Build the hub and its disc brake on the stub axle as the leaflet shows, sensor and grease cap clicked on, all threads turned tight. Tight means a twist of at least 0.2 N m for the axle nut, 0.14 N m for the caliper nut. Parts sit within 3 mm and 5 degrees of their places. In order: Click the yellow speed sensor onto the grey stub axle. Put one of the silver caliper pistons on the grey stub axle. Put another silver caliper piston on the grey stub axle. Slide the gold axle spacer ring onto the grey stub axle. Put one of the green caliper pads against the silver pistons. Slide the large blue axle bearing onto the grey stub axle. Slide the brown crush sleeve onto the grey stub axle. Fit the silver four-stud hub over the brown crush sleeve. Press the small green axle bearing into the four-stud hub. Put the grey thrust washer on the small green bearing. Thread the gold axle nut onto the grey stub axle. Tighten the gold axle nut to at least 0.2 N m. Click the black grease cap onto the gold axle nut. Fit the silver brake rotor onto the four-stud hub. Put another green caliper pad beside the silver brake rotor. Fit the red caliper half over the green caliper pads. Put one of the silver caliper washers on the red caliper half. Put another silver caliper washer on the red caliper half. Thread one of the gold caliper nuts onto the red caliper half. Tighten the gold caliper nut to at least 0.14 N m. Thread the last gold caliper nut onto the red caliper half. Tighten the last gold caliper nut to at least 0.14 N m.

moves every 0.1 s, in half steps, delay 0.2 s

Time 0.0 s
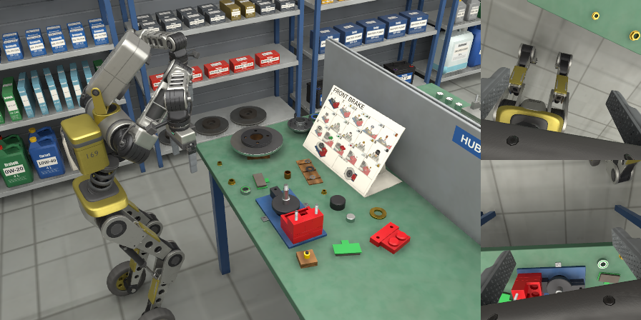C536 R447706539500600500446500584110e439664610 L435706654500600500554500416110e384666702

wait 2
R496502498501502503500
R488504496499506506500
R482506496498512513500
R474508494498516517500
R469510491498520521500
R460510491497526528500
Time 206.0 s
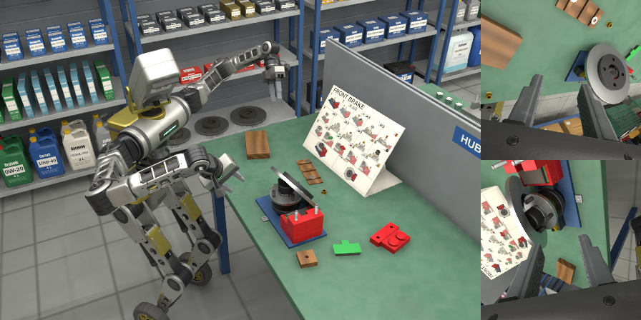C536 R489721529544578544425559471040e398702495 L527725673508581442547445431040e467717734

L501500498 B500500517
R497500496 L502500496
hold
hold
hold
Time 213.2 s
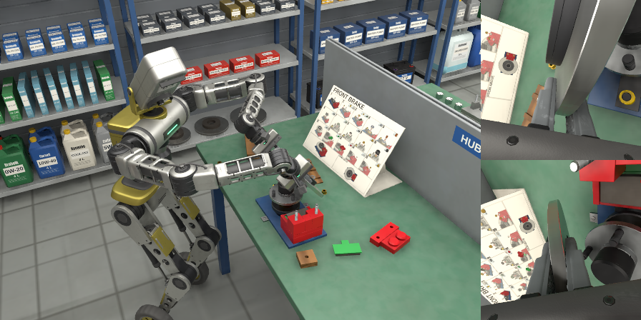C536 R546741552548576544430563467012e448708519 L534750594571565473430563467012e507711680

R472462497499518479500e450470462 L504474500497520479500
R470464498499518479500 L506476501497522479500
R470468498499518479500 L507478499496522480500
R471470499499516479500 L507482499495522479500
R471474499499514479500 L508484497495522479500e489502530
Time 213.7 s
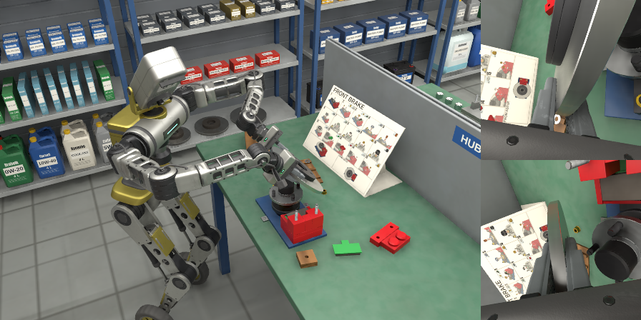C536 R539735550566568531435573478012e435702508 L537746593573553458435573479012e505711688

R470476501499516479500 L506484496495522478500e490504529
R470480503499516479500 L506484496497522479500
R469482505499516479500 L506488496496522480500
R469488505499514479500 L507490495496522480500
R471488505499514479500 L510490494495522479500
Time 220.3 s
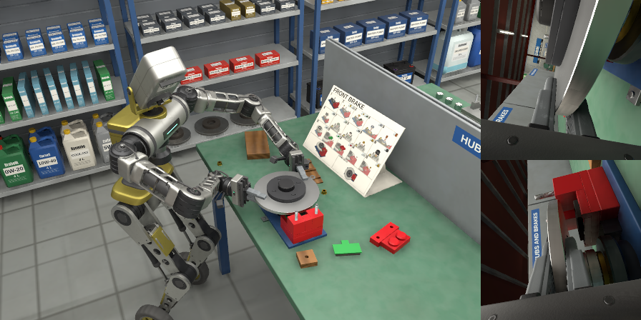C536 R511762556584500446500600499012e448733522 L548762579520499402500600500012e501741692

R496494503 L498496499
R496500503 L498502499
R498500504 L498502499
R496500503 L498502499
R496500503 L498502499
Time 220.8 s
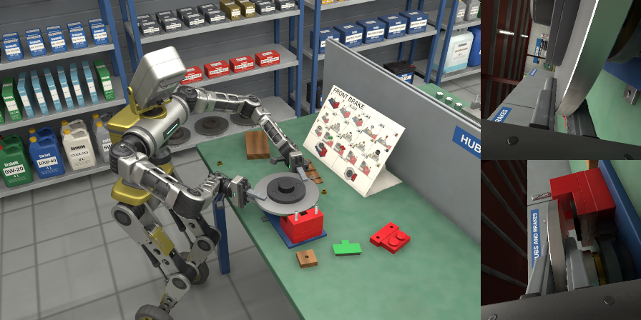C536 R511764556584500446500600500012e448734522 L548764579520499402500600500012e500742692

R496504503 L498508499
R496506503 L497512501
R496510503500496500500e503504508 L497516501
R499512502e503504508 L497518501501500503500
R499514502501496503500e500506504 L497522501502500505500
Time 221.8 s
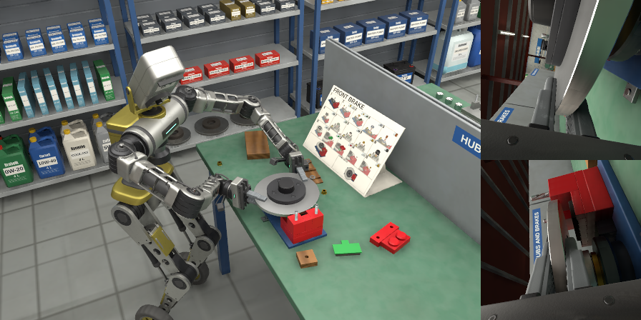C536 R511765556584498446502600500012e449734523 L549764579520499402503600500012e500742691

R496490503498498499500 L498500499497500501500
R498484504 L500492500
R498478504497498496500 L500486500
R498478504 L500482500
R498478504
hold
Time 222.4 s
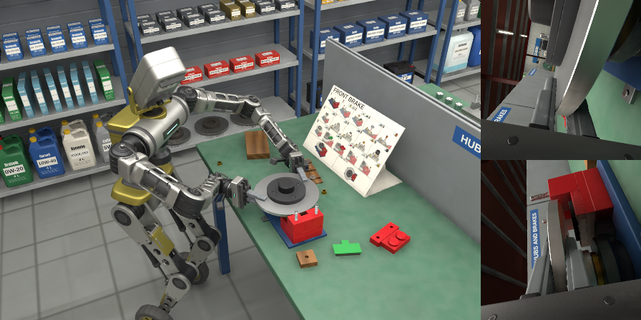C536 R511764556584500446500600500012e449734522 L549764579520500402500600500012e500742692

R498488504 L500490500
R498492504 L500494500
R498494504 L498496499
R497494501 L498496499
R497492501 L498494499
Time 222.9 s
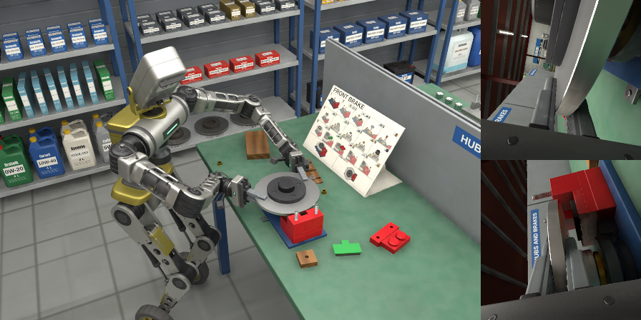C536 R511764556584500446500600500012e449733522 L549764579520500402500600500012e500742691

hold
R496492503 L498496499
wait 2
R496488503 L498490499
R496482503 L498484499
R496480503 L497482501
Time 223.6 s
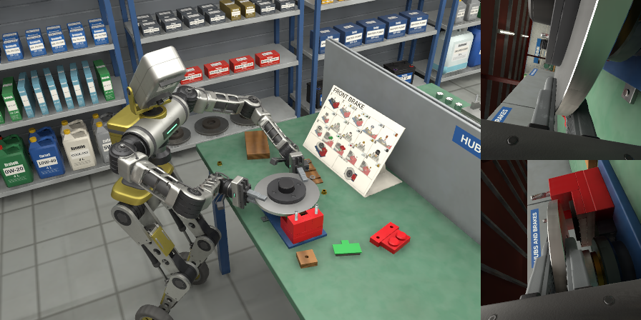C536 R511764556584499446500600499012e449734522 L549764579520499402501600499012e500743691

R496480504
hold
R497488505 L497490501
R497492505 L499494502
R496492504 L497494501
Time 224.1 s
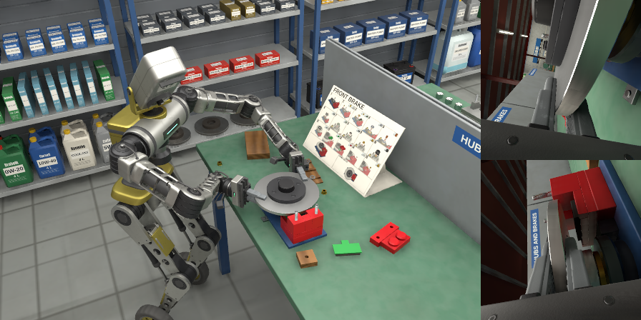C536 R511763556584500446500600500012e449733522 L549763579520500402500600500012e500742692

R496494503 L498496499
R496492503 L498494499
hold
L497490501
hold
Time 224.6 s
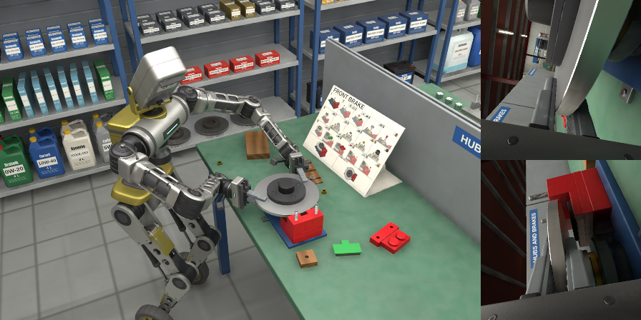C536 R511765556584500446500600500012e449734522 L549765579520500402500600500012e500743691

hold
R496490503 L497492501
R496494503 L497496501
R496496503 L498498499
R498496504 L500498500
R497494505 L499496502
R496494504 L497498501
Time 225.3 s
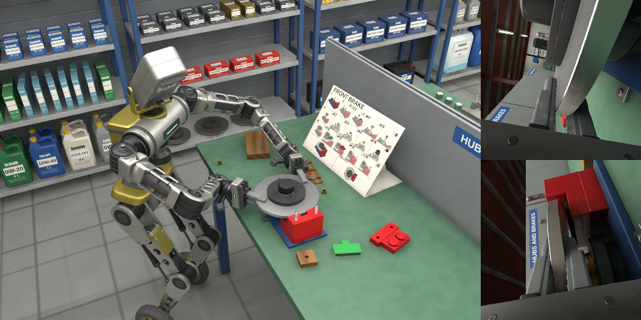C536 R511766556584500446500600500012e449735523 L549766579520500402500600500012e500743691

R496492503
R496492503 L498496499
hold
hold
R499494502500496496500 L498496499499500497500
R500500500500500500514 L500500500500500500514
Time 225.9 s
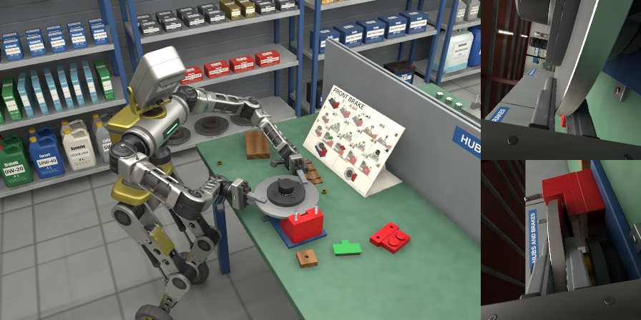C536 R511767556584500446500600500012e449736523 L549767580520500402501600500012e500744691

hold
R500502500
hold
hold
hold
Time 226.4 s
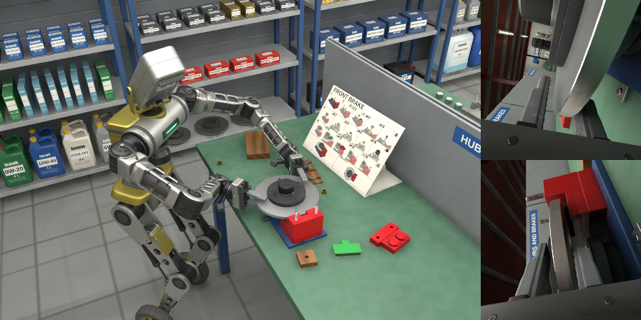C536 R511767556584499446500600500026e449736523 L549767579520499402500600499026e500744690

R496502498 L498502504
R481500488 L496500521
R464498478 L494498539
R456496472 L494498548
R458490472 L496498549e489482539
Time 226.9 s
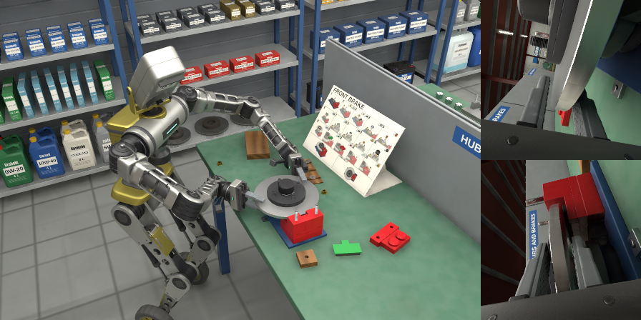C536 R509767555584500446500600500026e448736522 L548767581520500402500600500026e500744692

R472464480 L495490547
R487438489501500503500 L496474540
R495428497510500516500 L497450523502500501500
R495434502521502530500 L499432506506500501500
R494454504525502539500 L501440498519502503500
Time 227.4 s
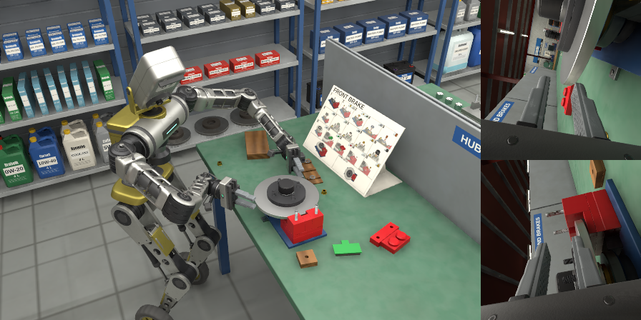C536 R501758549584502446498600501026e442731514 L547763594520500402500600500026e496739703

R493478505528500543500e484468483 L505460498530502506500e515412501
R493490505528500543500e486474484 L507472499538500508500e513400495
R490490506527500540500e488476492 L504480502540500509500e509388482
R490490506527500540500 L505484503542500510500e507380468
R488490505526500542500 L507488504545500509500e501378453
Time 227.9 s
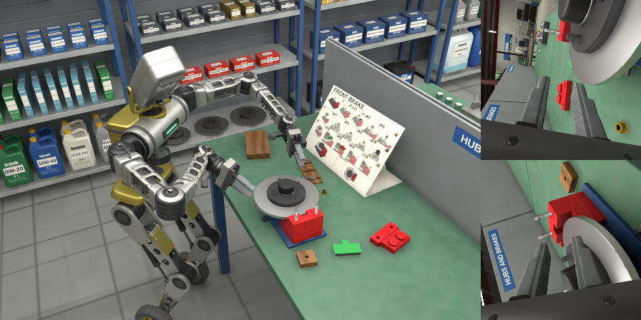C536 R499749551575545451462589524026e438722508 L547751594519524405496597524026e499720705

R485488508531500546500 L508488506553500511500e495378437
R481484511538500559500e498464499 L508486511564500514500e487378413
R480480513540500562500e496442503 L509480513573498514500e485396399
R481478515536500554500e497442505 L510478516578498514500e488432394
R485484513525500535500e500466504 L510478516572498513500e499470399
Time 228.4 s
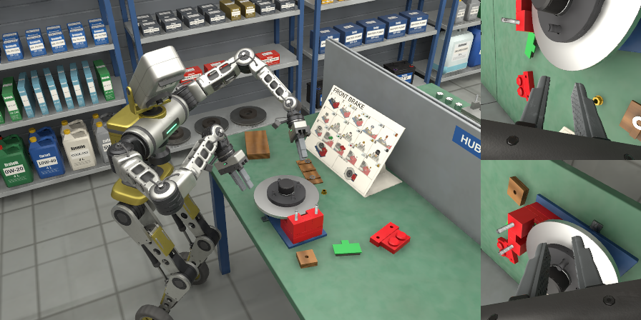C536 R495745553544585471429553546026e436715507 L549747596513568428488573567026e499688690

R492494507512498517500 L505482512558498513500e505496413
L503488508540500509500e508508439
L500494504518500504500
hold
hold
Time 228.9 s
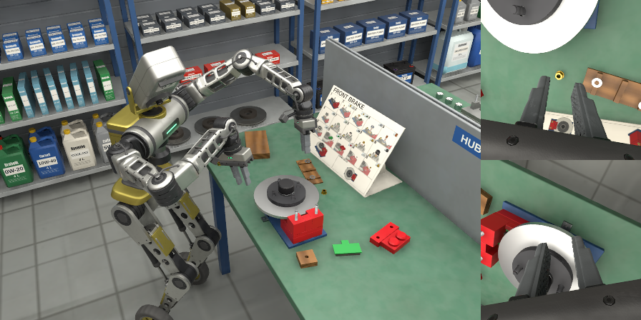C536 R493742555524596485419528551026e436707508 L551742600506596472482528594026e498680667

hold
hold
R510504480504514500540
R525508459510526498540
R539514435514540498540
R549518419519552498540
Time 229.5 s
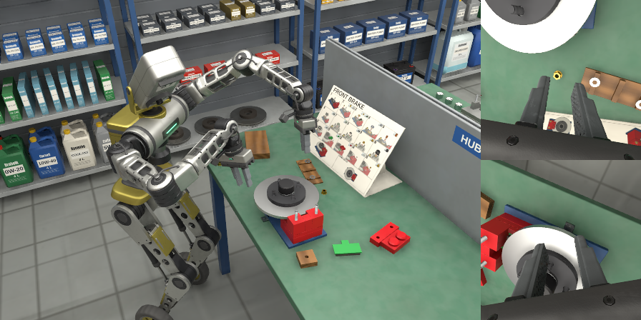C536 R494743552523596485423527557047e436707508 L551742600505596472481528594026e498680666

R555520411521558499538
R558520406521560499500
R559520404520562501500
R559520404518562500500
R557518412517560502500
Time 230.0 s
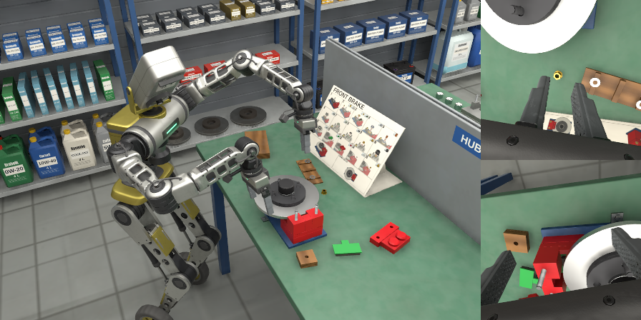C536 R508748529518598492461514591109e434712506 L551742600505596472481528594026e498680666

R551516420514554503500
R539512439511542501500
R528508458506528501500
R515502478503514499500
hold
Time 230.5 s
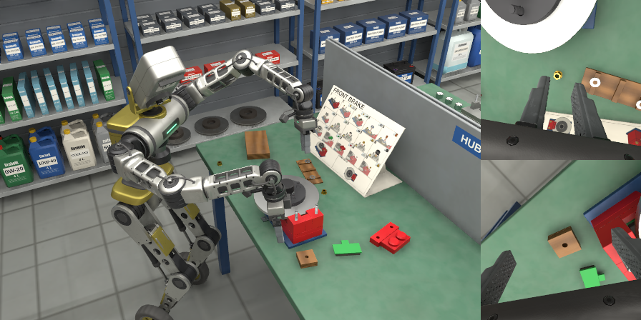C536 R521753509513599499508500600109e442713513 L551742600505596472481528594026e498680666

R500498500498500499500
hold
B500500499
B500500494
R500500500 B500500484
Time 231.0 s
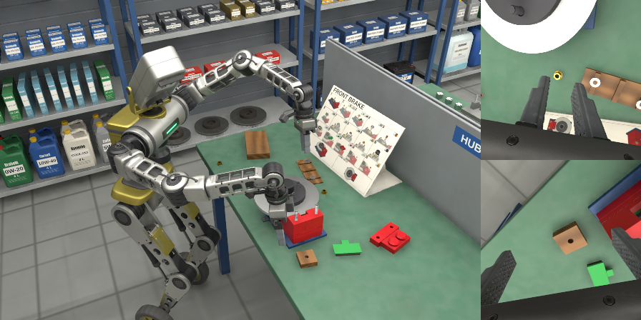C536 R522753507514599499512500599109e444713515 L551742600505596472481528594026e498680666

B500500471
R499500497 L499500497 B500500459
L498500495 B500500449
R498500499 B500500441
R498500499 B500500434
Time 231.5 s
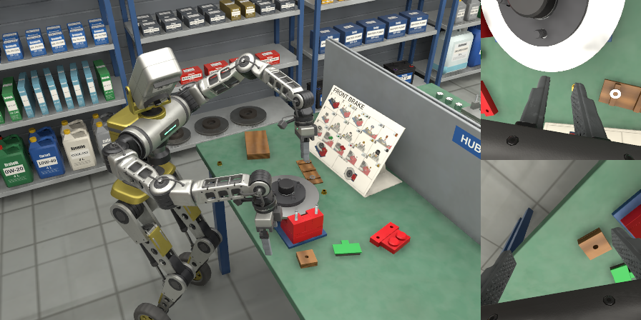C536 R513753498513599497520500598109e436713512 L549742588503596472489528595026e501680658

B500500428
R498500499 B500500424
B500500423
B500500423
L500500500 B500500425
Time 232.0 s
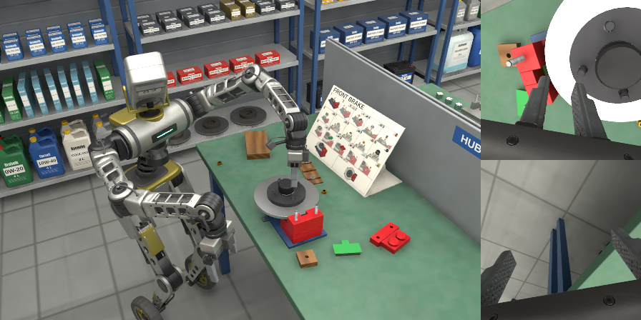C536 R477753473512599494544500590109e406713506 L535743551496596472513528595026e507680631

B500500429
B500500436
B500500444
R502500501 B500500453
L502500501 B500500463
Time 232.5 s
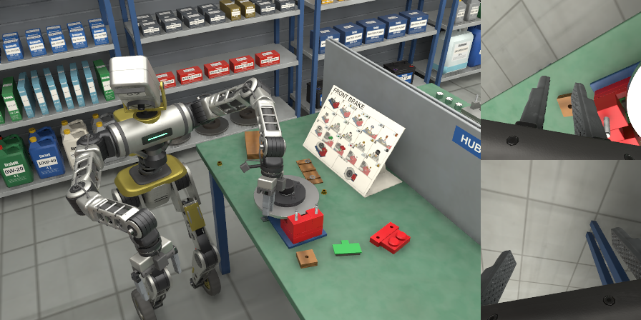C536 R430753457510599491568500573109e375713509 L508743515488596475541528587026e506680602

R502500501 B500500474
R502500501 L504500502 B500500486
R504500500 L504500502500500500500 B502500496
B508500501
L502500501 B517500501
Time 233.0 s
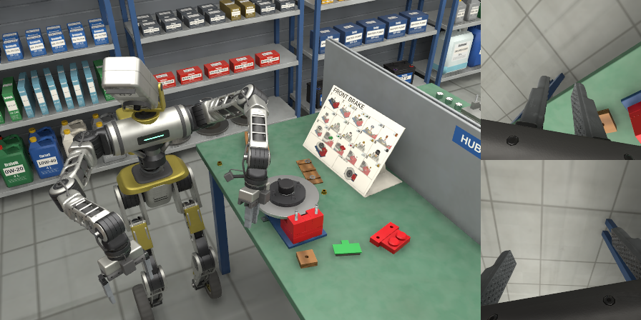C536 R413753455509599490575500566109e361713513 L497743504486596476549528582026e503680589

B527500500
B536500500
B544500500
B550500500
B556500500
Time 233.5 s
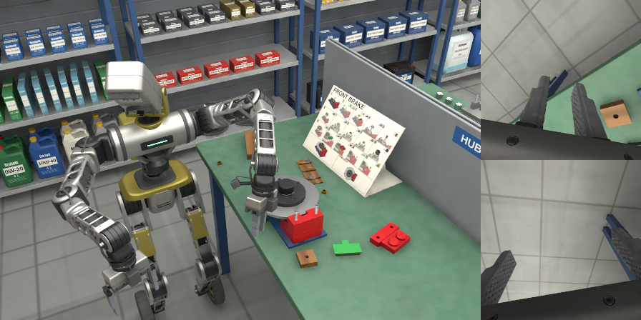C536 R420752443509599490575500566109e366713503 L503742493486596476549528582026e507680580

B561500500
B565500501
B568500501
B569500500
B569500500
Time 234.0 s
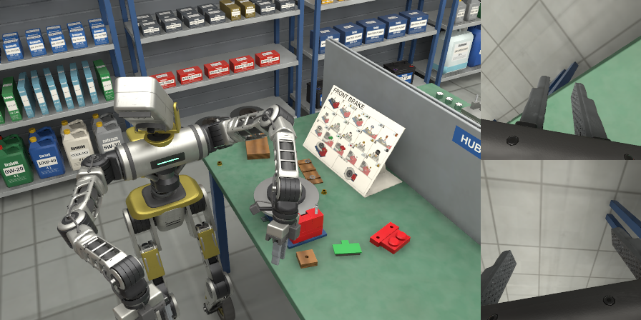C536 R433753414509599490575500566109e379713475 L517742464486596476549528583026e520680552

B569500500
B567500501
B563500501
B558500500
B553500500
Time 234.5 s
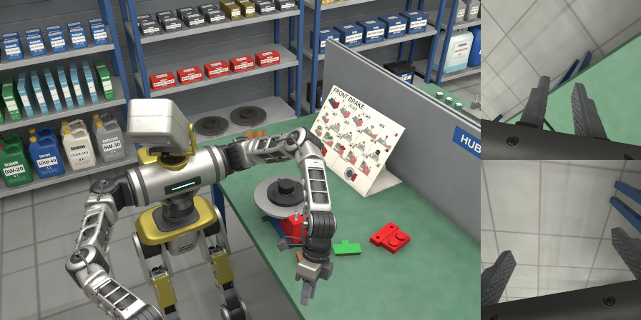C536 R450753380509599490575500566109e395713441 L533743430486596476549528583026e536680518

B546500500
B539500500
B530500500
B522500500
B513500500
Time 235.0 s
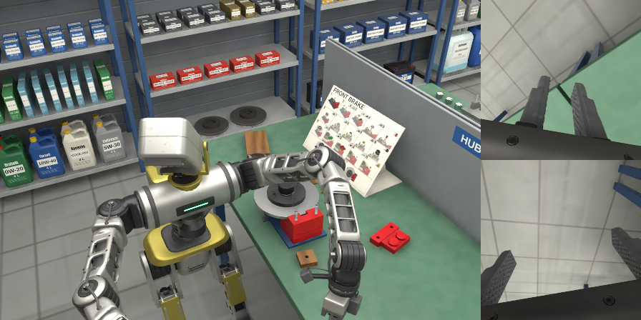C536 R460753357509599490575500566109e407713416 L544743407486596476549528583026e548680493

B505500501
B500500506
B499500514
B500500523
B500500532
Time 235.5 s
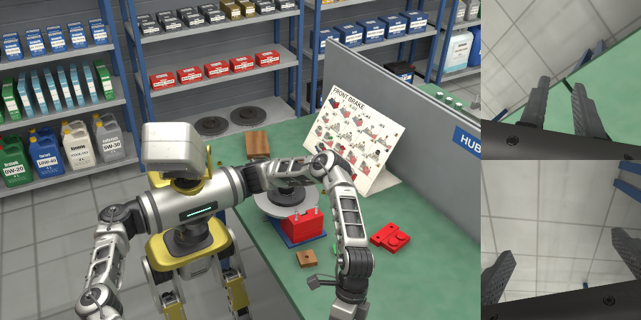C536 R464753353509599490574500567109e411713410 L547742404486596476548528583026e551680488

R502500501 L502500501 B500500540
B500500547
R504500502 L502500501 B501500554
B501500560
L502500501 B500500566
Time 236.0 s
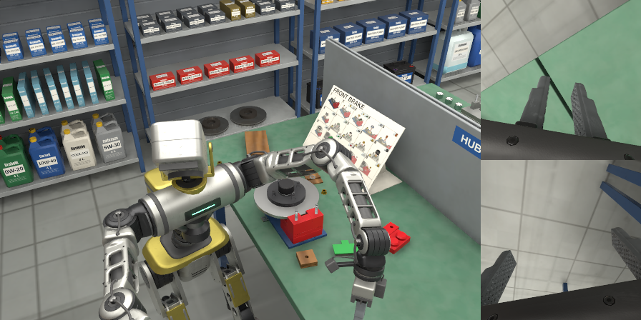C536 R488753357511599491564500577109e425713406 L562742419490596474536528589026e554680502

B500500571
B500500575
R502500501 B500500578
B500500581
L499500502 B500500582
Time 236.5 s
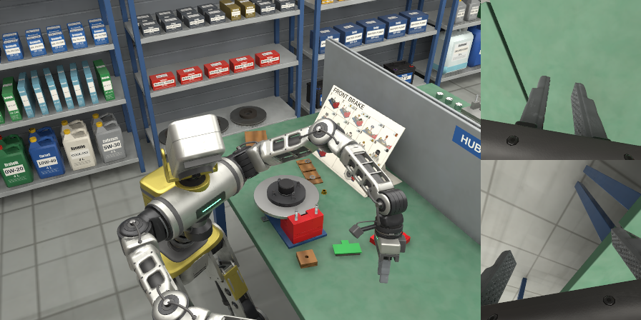C536 R525753371512599494544500590109e454713404 L583742449496596472514528595026e555680529

B500500582
B500500581
B500500580
B500500578
B500500574
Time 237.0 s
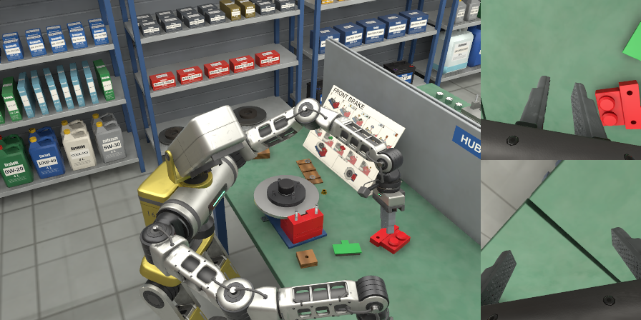C536 R567753401513599498515500599109e489713412 L598742493505596472484528595026e547680561

B500500569
B500500564
B500500559
L501500498 B500500552
R499500497 B500500545
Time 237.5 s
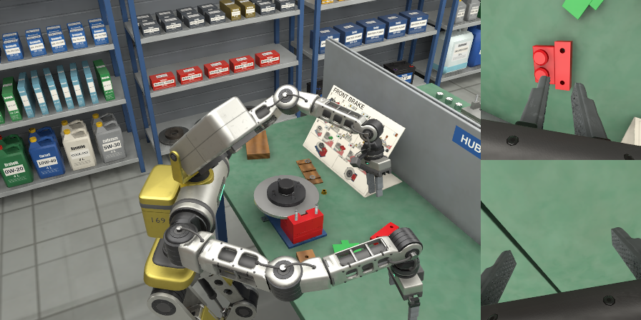C536 R596753441513599502485500599109e517713427 L599742538512596475457528586026e532680586

L499500497 B500500537
B500500529
B500500520
R499500497 L501500498 B500500512
L502500496
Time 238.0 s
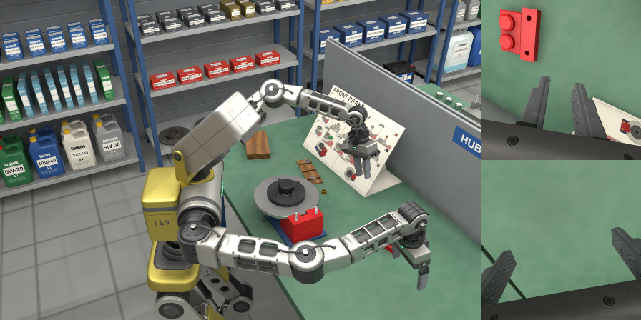C536 R605753462513599504472500596109e531713439 L595742558516596477446528579026e521680599

hold
hold
hold
L493512483500490504540e505502494
L486526462502476510540e509508487
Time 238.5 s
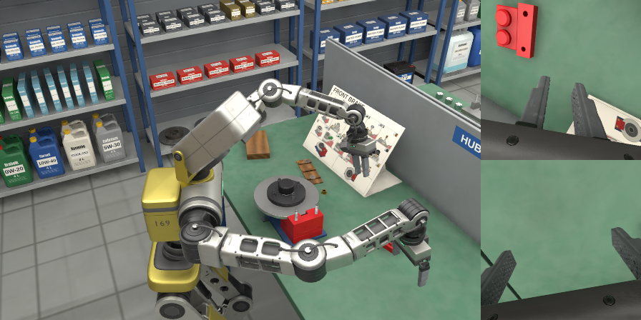C536 R607753465513599504470500595109e532713440 L595742561516596477444528578026e519680600

L477542439505464513540e517514475
L470552425505454516540e523522467
L466558416507448517524e529530459
L464558411507446517500e528532447
L462560410508444515500e524522429
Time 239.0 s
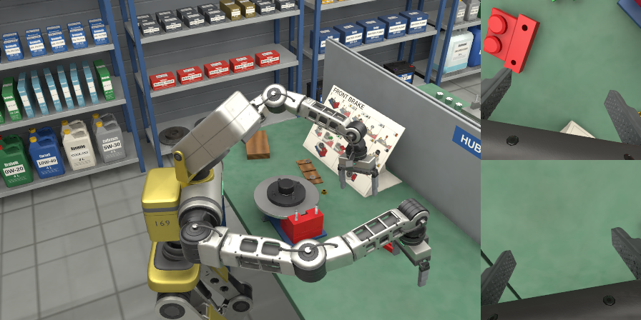C536 R607753465513599504470500595109e532713440 L589752547511598484421518559108e523683595

L464560411509444513500e521524421
L466556416509446513500e519532422
L468552424508450511500e512532426
L477538442507462508500
L484526461504474504500
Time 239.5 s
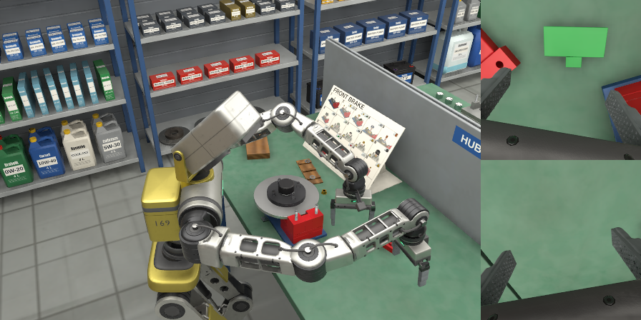C536 R607753465513599504470500595109e532713440 L579768523502600496401503513108e529691576

L492512480
L498504495500496500500
hold
hold
L498524499
